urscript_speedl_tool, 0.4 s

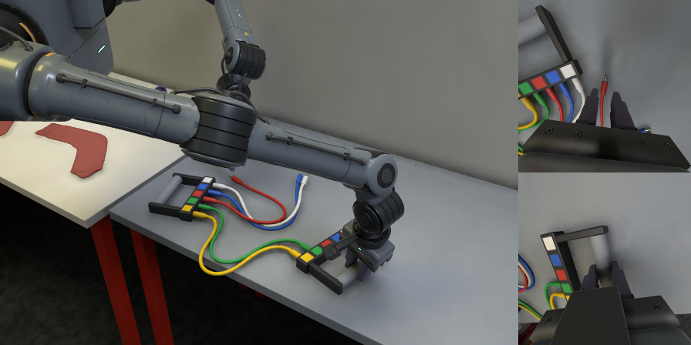R 175 766 786, -6 95 29, 62 27 -74, 27. L -89 726 1142, -4 100 5, 76 0 65, 25. Base. Camera 1589, -2 55 83, 100 4 0

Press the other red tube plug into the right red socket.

speedl(in_tool([0.000, 0.000, 0.000, 0.00, 0.00, 0.00]), a=5) # right
rq_move(255) # right
speedl(in_tool([-0.008, -0.003, 0.054, 0.00, 0.00, 0.00]), a=5) # left
rq_move(188) # left
set_base([0.000, 0.000, 0.000])
